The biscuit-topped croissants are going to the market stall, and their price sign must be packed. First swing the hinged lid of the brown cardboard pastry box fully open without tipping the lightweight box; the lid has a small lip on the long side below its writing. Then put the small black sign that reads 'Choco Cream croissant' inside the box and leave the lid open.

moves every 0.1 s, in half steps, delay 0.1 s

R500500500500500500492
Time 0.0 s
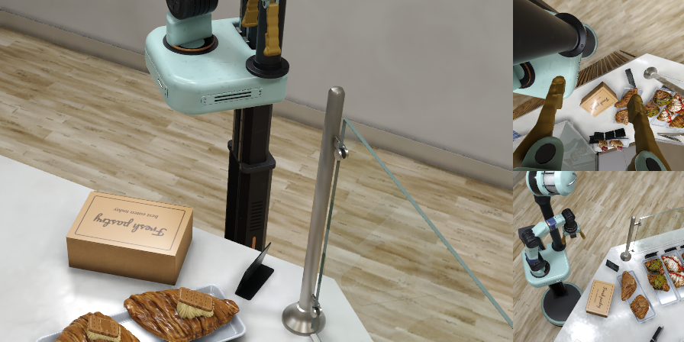C537 R511678598500600500535500406100e481627640

R488510492500496502500
R469526480499488504481
R449544467497480505500
R435554458497474507470
R426558456498472509500
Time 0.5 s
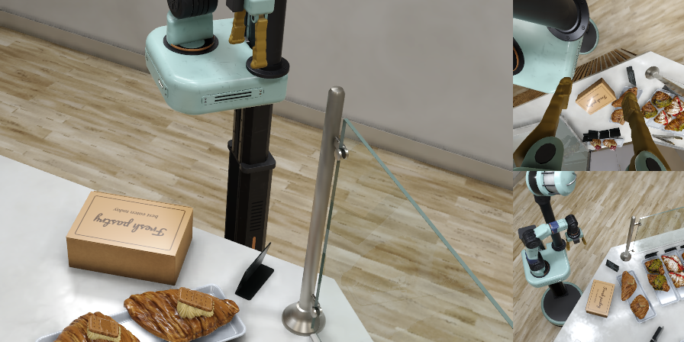C537 R501687592497600499547500412069e480627638

R426560456496470509488
R424562458493470507500
R425562462493470507488
R424562464493470507500
R424564464491468508488
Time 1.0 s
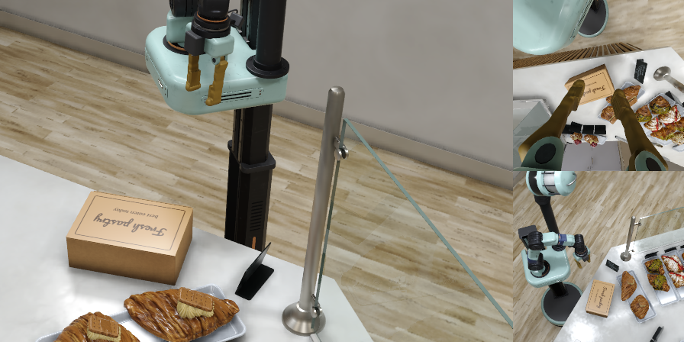C537 R481703581492599494569501428045e478628632

R424564468489468508500
R423566472489468508487
R426570478489468508500
R430574485487468509496
R439576502485468509500
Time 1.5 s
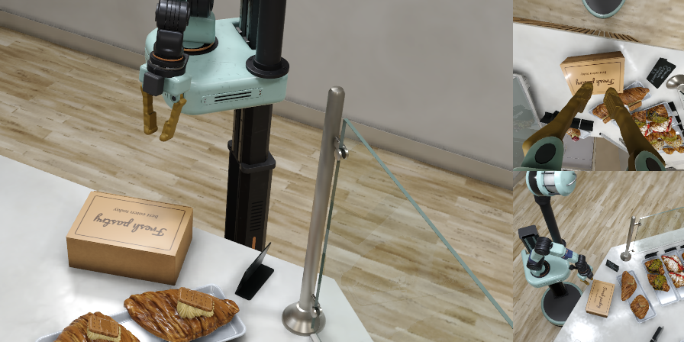C537 R462722574490598482587500451016e473631623

R451578518485470509500
R463576532487472507500
R471574540489474504500
R478572543489476504500
R482568540490478502500
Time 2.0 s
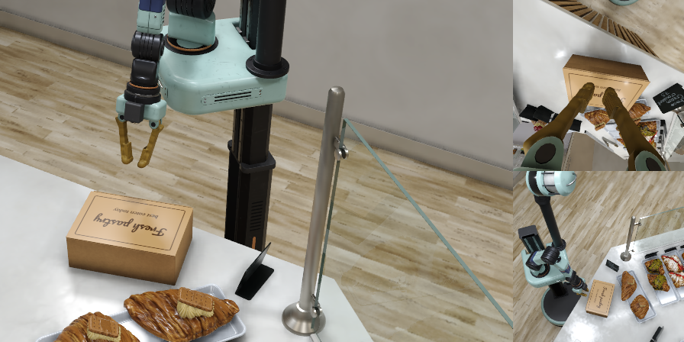C537 R452743582492595469597500475016e463639615

R487562529495486503500
R494554509496494503500
R498536498
R500514498500500500500
hold
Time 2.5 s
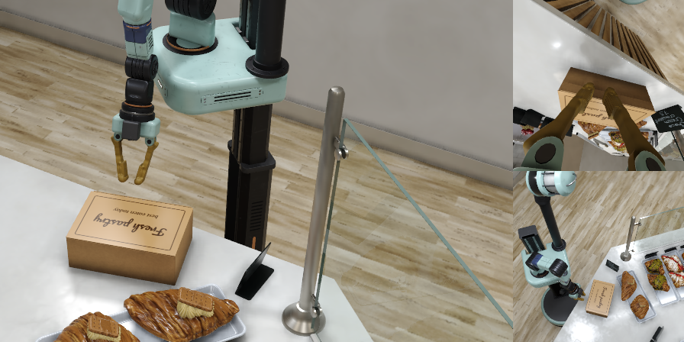C537 R451755585493593465598500482016e455649607

hold
R500504502
R498526502502500500500
R498548500504498499500
R497554496504500499500
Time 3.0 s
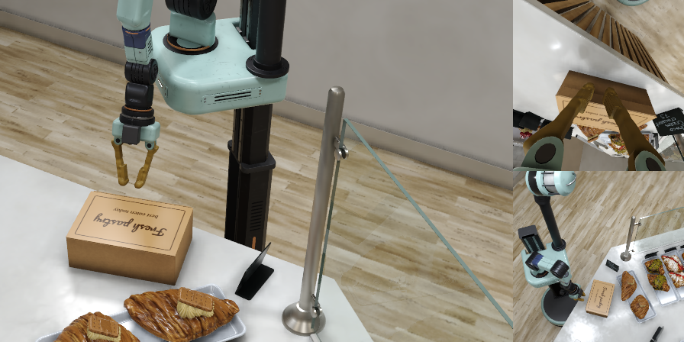C537 R450760586494594466598500482016e454654605

R496548491
R497534484500500500500
R496522480
R496512478498500500500
R496502480
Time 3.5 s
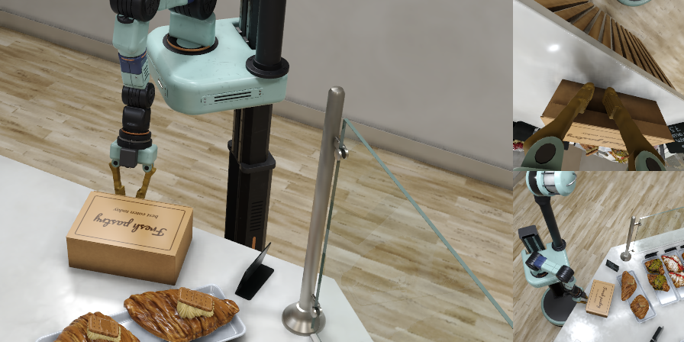C537 R449769581494594467598500482016e453662601

R497490486
R499482494
R500478500
R501474504
R501466504
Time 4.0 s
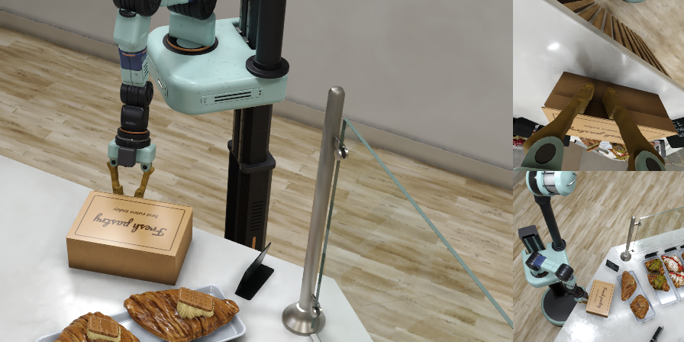C537 R449764580494594466598500482016e454658602

R500460500496500501500
R499454496494500501500
R499450494492500502500
R498448488490500502500
R497448484488500502500
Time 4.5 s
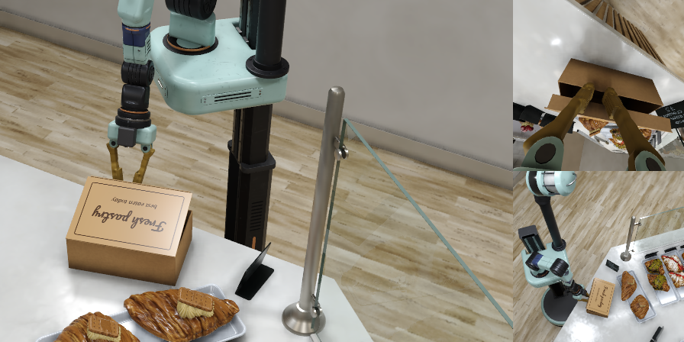C537 R449752578492592461598500482016e457647608

R496450478486500503500
R493454477486500503500
R495472485
R499490494496500501500
hold
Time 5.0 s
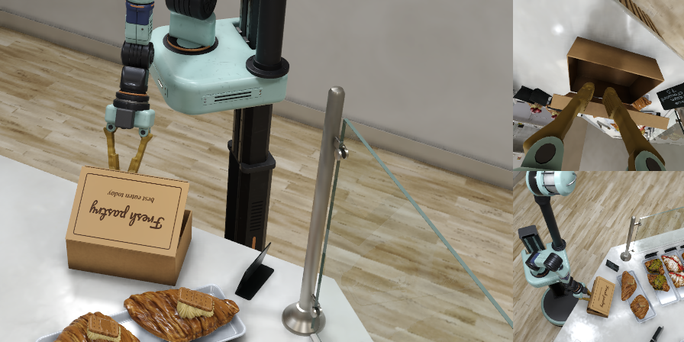C537 R448742574491588453598501482016e459641613

R500500500
R500502500
R499516496504500497500
R498524490505500497500
R497510486502500498500
R497486484496500501500
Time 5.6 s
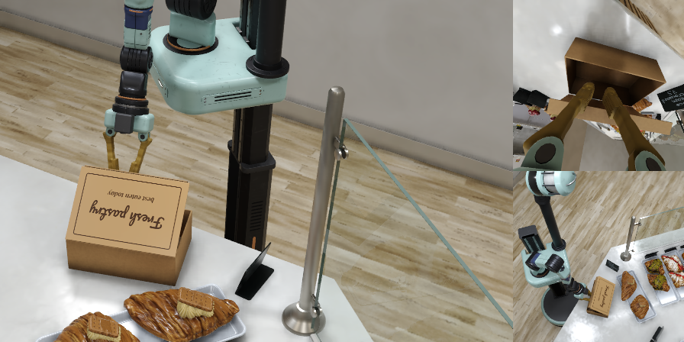C537 R448746573492589455598500482016e458644611

R496470480492500502500
R495464476490500502500
R493460465487500505500
R491456455485500505500
R489458445482500504500
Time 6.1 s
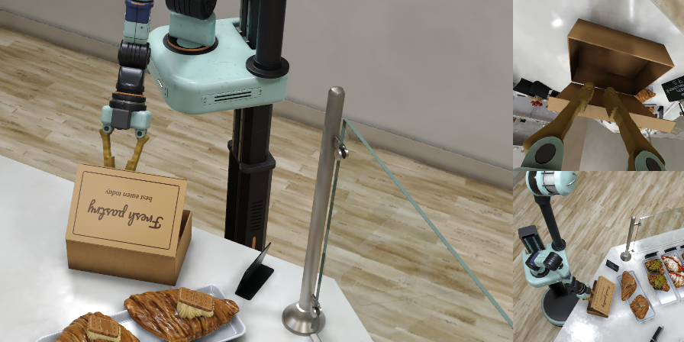C537 R446737565490585448598500482016e461640614

R490462439482500504500
R489466437482500504500
R487472435482500504500
R486486431484500501500
R486500429486500501500
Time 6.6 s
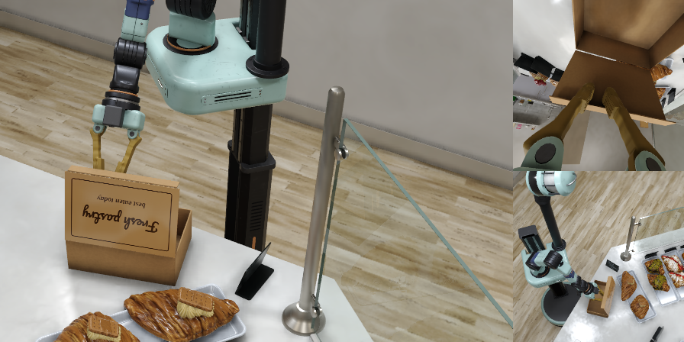C537 R443728549487575435598501482016e461642611

R486514431486500503500
R487522435488500502500
R489524443488498502500
R491522453490498502500
R493518465492500502500
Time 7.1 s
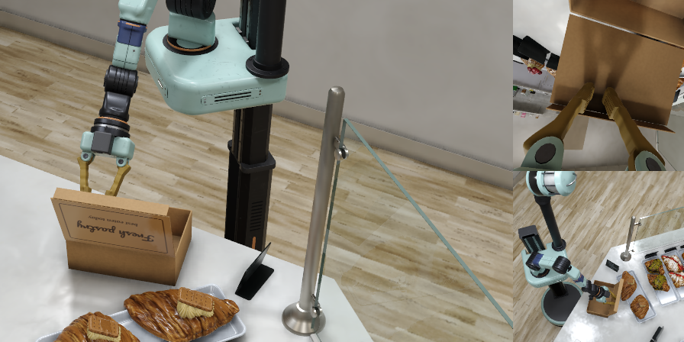C537 R440733531487568428598500482016e459653603

R495514474494500501500
R497508486496500501500
hold
hold
hold
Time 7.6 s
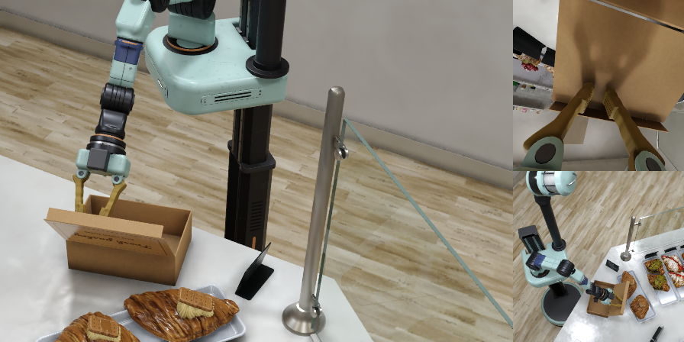C537 R440735526487565425598500482016e459657601

hold
R509482525502500498500
R525470546505500495508
R560486543514500489500
R594512530526500485515
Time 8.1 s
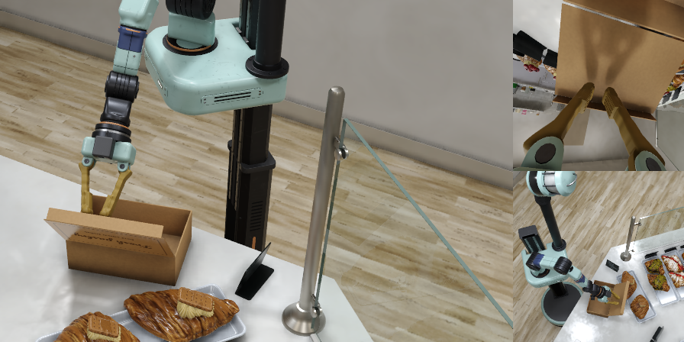C537 R445731533489569428598497482016e462650604

R609530517531502484500
R608536509529502484521
R589532509524502487500
R569526511516502491500
R559522511513504493500
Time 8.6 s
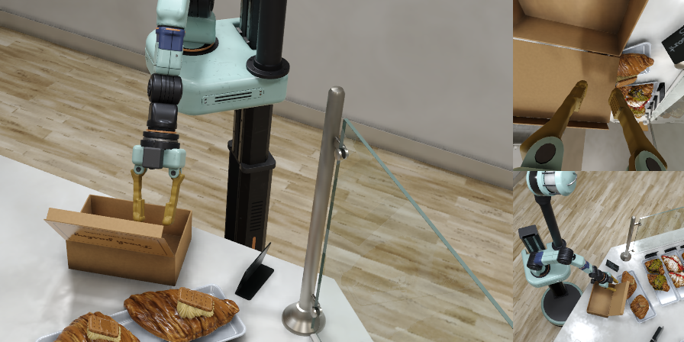C537 R469739536497584446597490478037e473651601

R564522512513504495506
R582530514516506497500
R601536517518508496500
R608538519518510496500
R606538522516510499500
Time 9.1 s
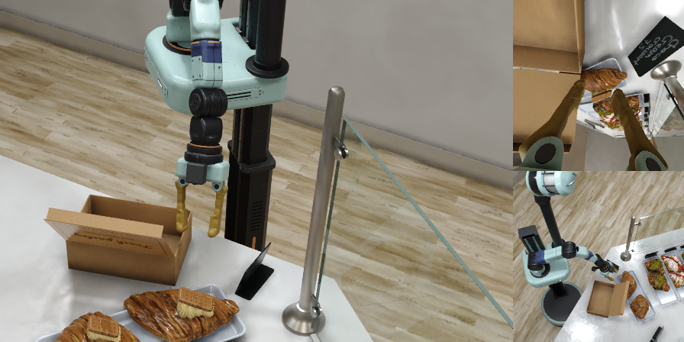C537 R492747539496591459595491470043e487657599

R601536525512512500500
R591532527510512498500
R576526526506508499500
R559520519504506499500
R531510510
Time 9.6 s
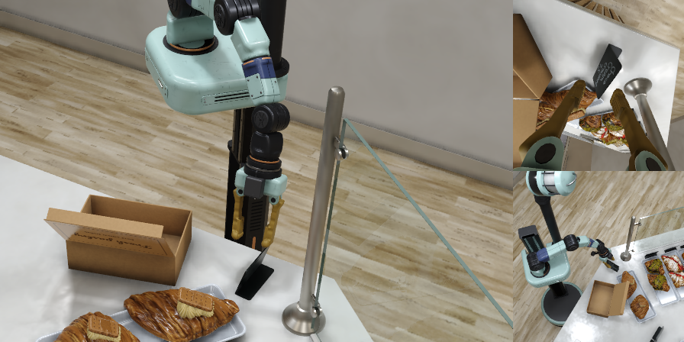C537 R514754545491594467592495461043e501667600

R509502504
hold
R498500500
hold
R500500500500500500494
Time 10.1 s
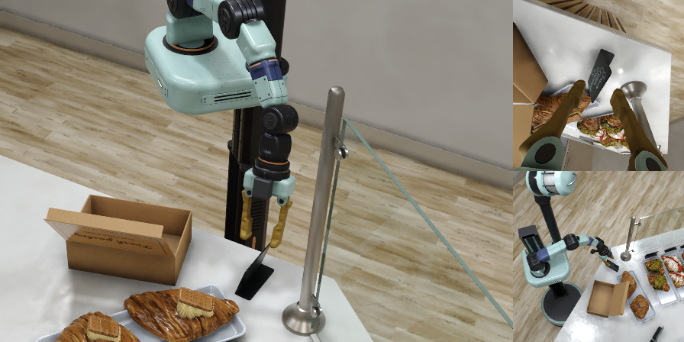C537 R515755545492594467592494461043e501668600

R497512496
R494532491500500500488
R491546487
R493548485500500500495
R497540486
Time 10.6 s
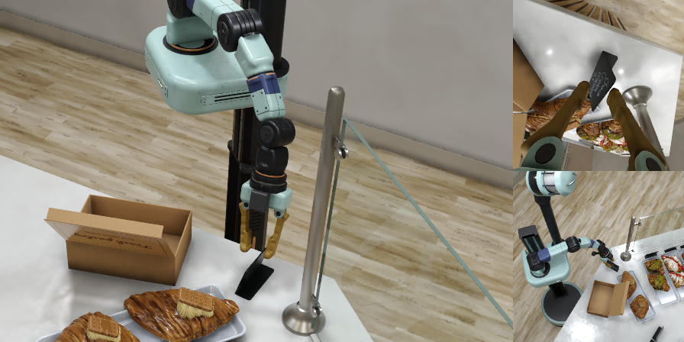C537 R514763543491594468592495460028e501677598

R498532488
R498520492
hold
hold
R500500502500500500472
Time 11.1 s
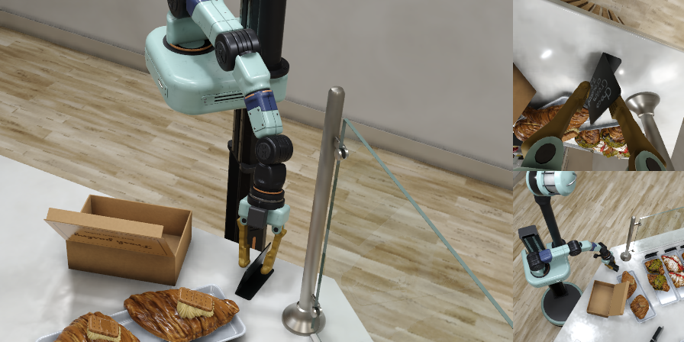C537 R514768541491594468592495460028e500683598

hold
hold
hold
R498498500
hold
hold
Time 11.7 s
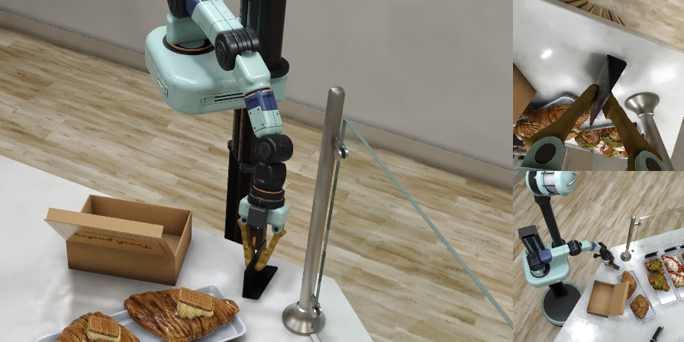C537 R513768541491594468592495460001e500683598

hold
R500496502
R498474511502502500500
R492448520504504501500
R476436533511514504500
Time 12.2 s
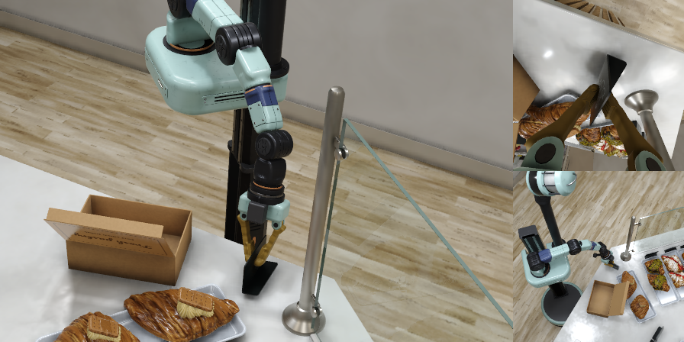C537 R513763543491595469591495459001e500676598

R458434545516524509500
R436438539514532511500
R422442526513534514500
R410450518511534514500
R403460515509536516500
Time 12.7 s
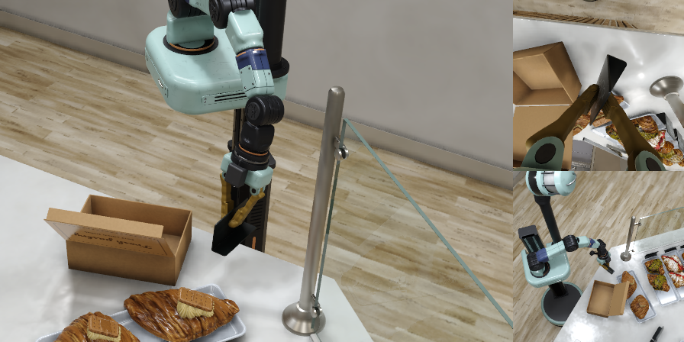C537 R496747551476596484577508437001e495661599

R397474516507536517500
R395484517507534515500
R394494519507534515500
R398502520507532515500
R412506518507526513500
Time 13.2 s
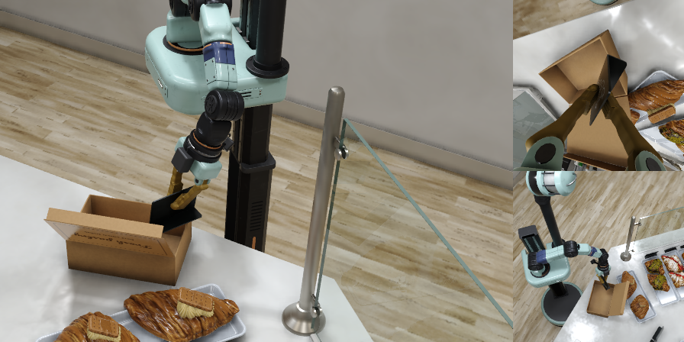C537 R469743556462593500552522417001e485660597

R433504513504520509500
R463502509
R487500505500504502500
hold
hold
